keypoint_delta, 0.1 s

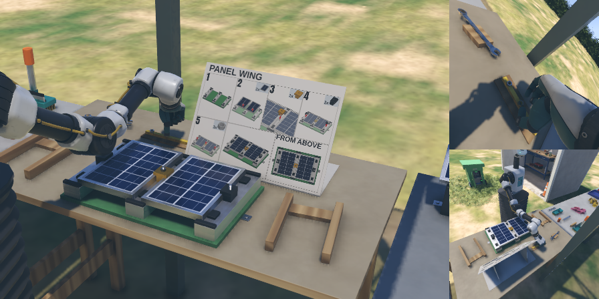R -166 783 1590, 0 100 0, -4 0 100, 13, tips 17 27 107, 17 67 108, 6 43 74, -10 40 66, -22 39 59. Base. Camera 811, 1 47 88, 100 -2 0

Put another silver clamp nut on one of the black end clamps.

R500507500501500495501500504t500500500i500500500m500500499r500500500l500500499 B500500500
